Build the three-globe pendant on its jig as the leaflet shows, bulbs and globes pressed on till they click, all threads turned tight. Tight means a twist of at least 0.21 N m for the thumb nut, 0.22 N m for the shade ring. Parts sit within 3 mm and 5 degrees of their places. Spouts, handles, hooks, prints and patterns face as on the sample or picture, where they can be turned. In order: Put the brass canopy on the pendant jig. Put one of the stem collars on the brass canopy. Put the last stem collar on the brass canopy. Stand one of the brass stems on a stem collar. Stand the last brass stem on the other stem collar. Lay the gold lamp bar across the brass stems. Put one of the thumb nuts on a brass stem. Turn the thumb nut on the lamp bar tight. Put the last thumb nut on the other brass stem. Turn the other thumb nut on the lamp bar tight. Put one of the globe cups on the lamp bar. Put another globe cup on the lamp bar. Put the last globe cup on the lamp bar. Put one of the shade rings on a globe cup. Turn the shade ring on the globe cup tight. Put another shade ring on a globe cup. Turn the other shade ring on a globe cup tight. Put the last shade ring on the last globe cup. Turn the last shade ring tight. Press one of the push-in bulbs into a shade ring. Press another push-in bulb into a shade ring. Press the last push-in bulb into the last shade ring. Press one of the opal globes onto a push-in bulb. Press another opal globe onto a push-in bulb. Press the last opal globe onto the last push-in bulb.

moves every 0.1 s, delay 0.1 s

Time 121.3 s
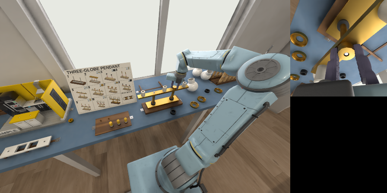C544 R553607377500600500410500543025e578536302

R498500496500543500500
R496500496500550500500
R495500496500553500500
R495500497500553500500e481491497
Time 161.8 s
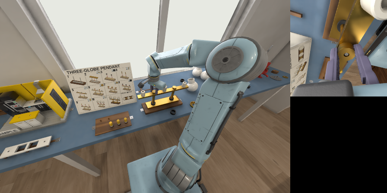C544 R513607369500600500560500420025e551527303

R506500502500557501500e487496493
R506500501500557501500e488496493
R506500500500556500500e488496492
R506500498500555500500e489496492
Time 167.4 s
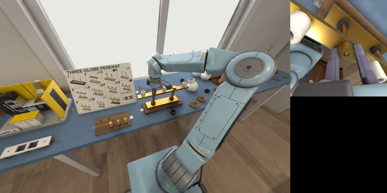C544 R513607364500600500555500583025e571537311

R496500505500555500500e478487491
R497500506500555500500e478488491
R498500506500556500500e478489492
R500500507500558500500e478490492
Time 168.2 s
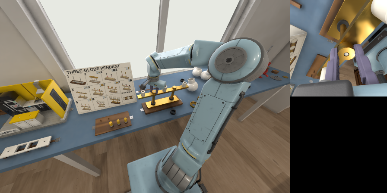C544 R512607368500600500574500433025e553528304

R506500503500556501500e485495494
R506500502500556501500e487495493
R506500500500556501500e488496493
R507500499500556500500e488496492
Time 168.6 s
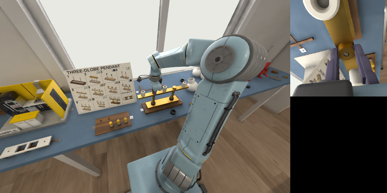C544 R515607369500600500498500400025e547526301

R506500498500552500500e489496492
R505500497500547500500e491497493
R504500498500533500500
R502500499500516500500
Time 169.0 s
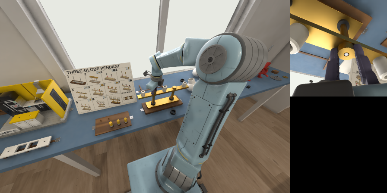C544 R517607369500600500432500427025e544524298

hold
hold
R501500500500501500511
hold
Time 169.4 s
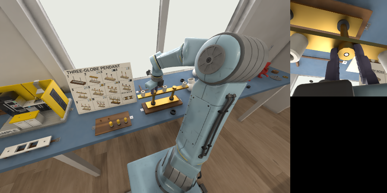C544 R517607368500600500427500432025e543524298

hold
hold
hold
R500500501
R501500502500499500500
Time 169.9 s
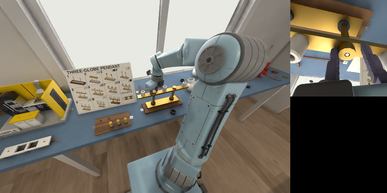C544 R517607368500600500427500432036e543524298

R502500502
hold
hold
R501493500
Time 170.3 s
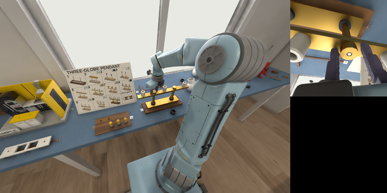C544 R518607369500600500427500432036e544524298

R504485500
R515474501
R529467503
R543469504
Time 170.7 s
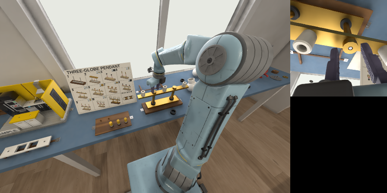C544 R522598369500600500427500431036e543523293

R553477505
R559488506
R562499505e520503503
R561510505e525505507
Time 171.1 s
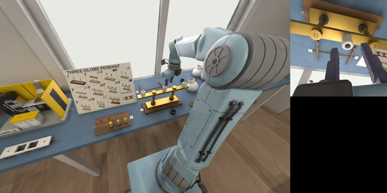C544 R546590371500600500427500431036e548523292

R560517506500500500536e527507510
R556524506e528509512
R553530505e529511513
R551536504e531514514
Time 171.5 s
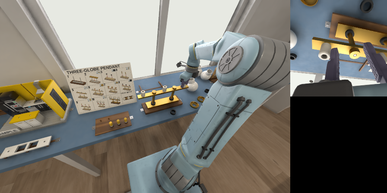C544 R571599373499600500427499431052e560527297

R548540505e532516515
R543544505e533518516
R539547504
R531547503
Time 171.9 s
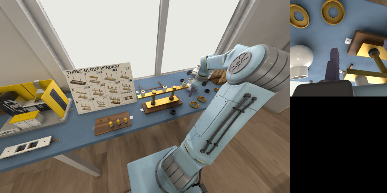C544 R591617375499600500427499431072e575535304

R523544502
R513533501
R506521501
R502509500
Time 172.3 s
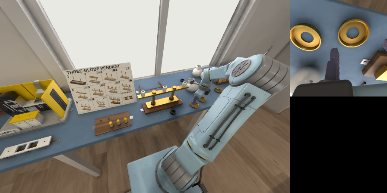C544 R600634376500600500427499431072e581541309

R501503500
R500500500
hold
hold
R500505500e504503500
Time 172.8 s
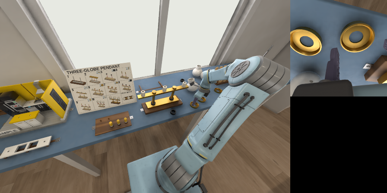C544 R600635376500600500427500431072e582541309

R500513499e507505502
R500518499e506506505
R499518500e505506506
R499512500e503504504
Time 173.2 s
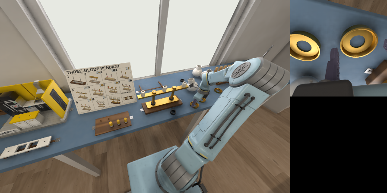C544 R600641376500600500427500431072e584544311

R498505498e500501500
Re499499499
hold
R500499500
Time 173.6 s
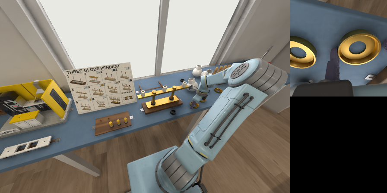C544 R600643375500600500427500431072e584544311

R500500500500500500471
hold
R500500500
hold
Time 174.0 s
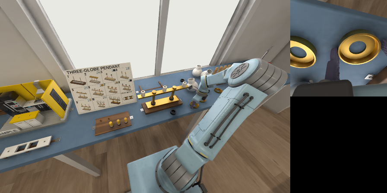C544 R600643375500600500427500431062e584544311

hold
hold
hold
hold
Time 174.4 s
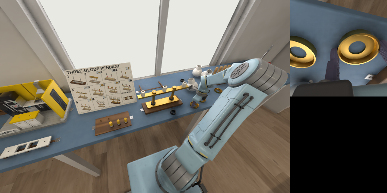C544 R600643375500600500427500431061e584544311

hold
R500492500
R499482500
R495468499
R490457498e483483484
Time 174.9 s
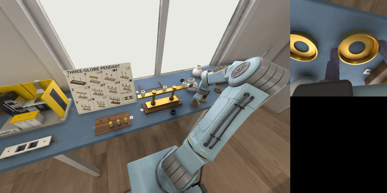C544 R599635375500600500427500431061e581541309

R480450498e477480482
R471449497e472478482
R461452496e467478483
R456457495e466481483
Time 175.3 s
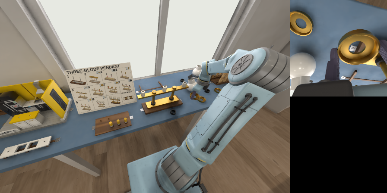C544 R587614374500600500427500431061e569531301

R451463495e467484484
R449468494
R445473494
R443477494
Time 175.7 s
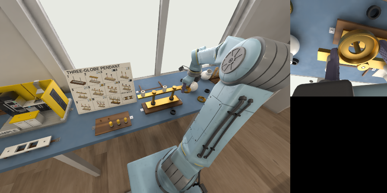C544 R564599372500600500427500431061e555525294

R442482494
R440485494
R439489494
R438493493e486497496
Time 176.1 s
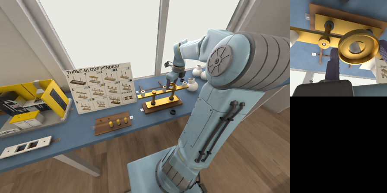C544 R538592369500600500427500431061e543522290

R439498493e490499501
R440501494e492501505
R443505494e493502510
R451509495e495503513
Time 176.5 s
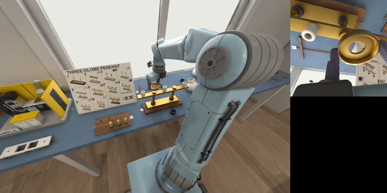C544 R512593367500600500427500431061e540522292

R467511497e498503512
R481510498e499502508
R493505499e500501504
hold
